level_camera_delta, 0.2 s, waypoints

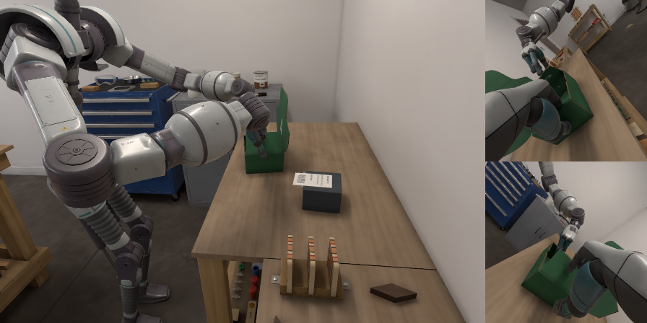R 44 434 979, 26 93 27, -1 -28 96, 46, tips 22 13 153, 21 103 154, 9 55 93. L 31 511 1198, 28 94 -18, -3 20 98, 0, tips 19 -50 151, 25 -74 154, 9 -56 77. Base. Camera 559, -3 45 89, 100 6 0

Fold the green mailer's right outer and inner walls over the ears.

R503520515517499501498t500502500i500499500m500500500 L500520501502500502500t504488496i503518494m500500502 B500500500
